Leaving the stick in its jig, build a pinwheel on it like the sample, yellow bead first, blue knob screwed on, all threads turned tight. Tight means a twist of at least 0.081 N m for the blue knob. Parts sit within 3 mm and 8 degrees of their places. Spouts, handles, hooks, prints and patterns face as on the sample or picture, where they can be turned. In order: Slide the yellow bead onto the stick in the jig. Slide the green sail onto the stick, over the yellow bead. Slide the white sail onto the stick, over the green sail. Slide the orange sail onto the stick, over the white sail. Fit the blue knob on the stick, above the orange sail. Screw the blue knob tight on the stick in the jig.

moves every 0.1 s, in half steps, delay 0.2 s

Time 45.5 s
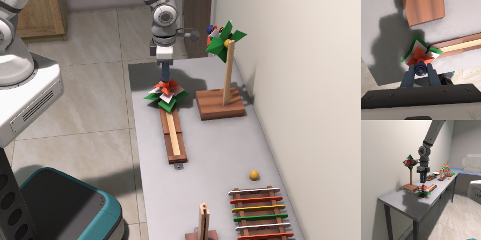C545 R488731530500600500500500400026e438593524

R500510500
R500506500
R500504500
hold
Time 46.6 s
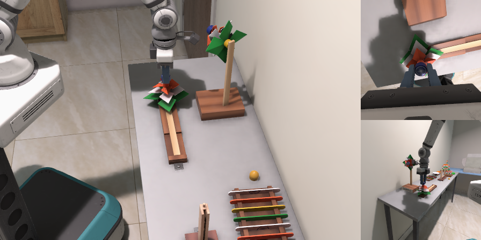C545 R488733530500600500499500400026e440595524

R500502500502592501500
R500502500502594501500
R500502500502594501500
R500504500502594501500
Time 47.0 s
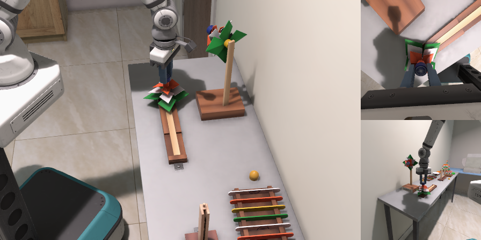C545 R488733530500600500442500419026e440595524

R500502500503594499500
R500502500503594499500
R502502501503594499500
R502504501503594499500
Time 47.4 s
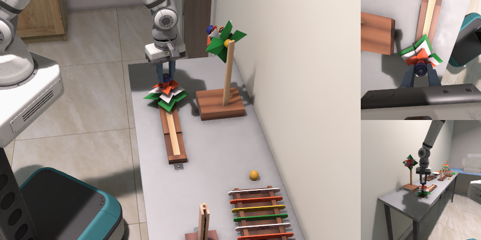C545 R488733530500600500401500484026e440595524

R502502501503594499500
R502502501501594498500
R502502501500594500500
R502502501501594498500
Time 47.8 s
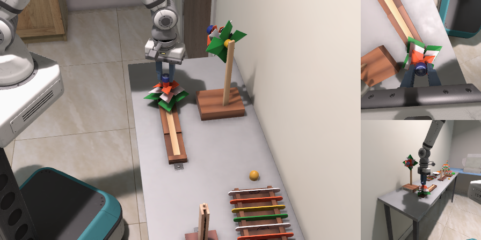C545 R488733530500600500410500543026e440595524

R502502501501586498500
R502502501501552498500
R502502501501518498500
hold
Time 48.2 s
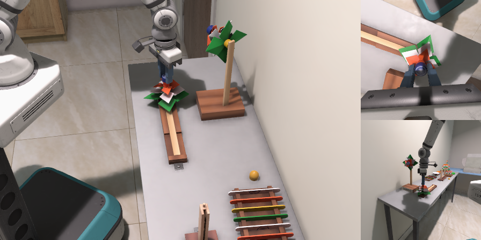C545 R488733530499600500454500589026e440595524

hold
R500500500500500500510
hold
hold
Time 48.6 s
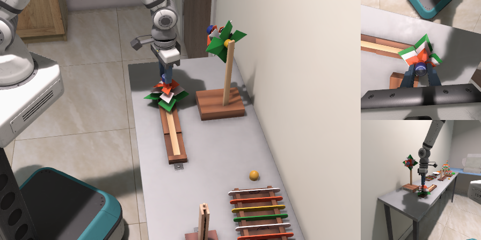C545 R488733530499600500457500590026e440595524

hold
R500500500500490500500
R502500501500450500500
R502502501501412498500
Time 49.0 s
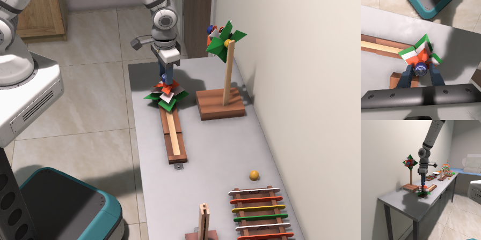C545 R488734530500600500454500589036e440595524

R500500500501394498500
R501500498498392499500
R501498498498392499500
R500500500500390500500
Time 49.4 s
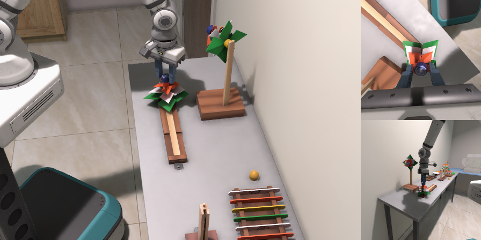C545 R488734530500600500404500527036e440595524

R500500500500390500500
R500500500498392499500
R500498500498392499500
R500498500500392500500
